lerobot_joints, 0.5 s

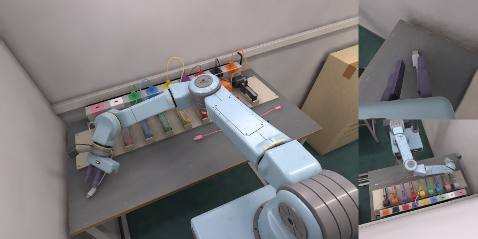R joints 1 92 80 87 -54 54 97, 420 468 49, -53 63 -57, 77 64 0, 24. Torso joints 524. Base. Camera 18 260 640, 65 -19 -73, -36 -93 -8
{"j1.pos": 0.9, "j2.pos": 91.8, "j3.pos": 79.9, "j4.pos": 87.5, "j5.pos": -54.4, "j6.pos": 54.1, "j7.pos": 97.1, "grip.pos": 33, "t1.pos": 523.8, "forward.pos": 0.0, "left.pos": 0.0, "turn_left.pos": 0.0}

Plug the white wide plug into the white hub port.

{"j1.pos": -1.1, "j2.pos": 92.0, "j3.pos": 80.3, "j4.pos": 84.3, "j5.pos": -54.0, "j6.pos": 58.9, "j7.pos": 92.1, "grip.pos": 33, "t1.pos": 523.8, "forward.pos": 0.0, "left.pos": 0.0, "turn_left.pos": 0.0}
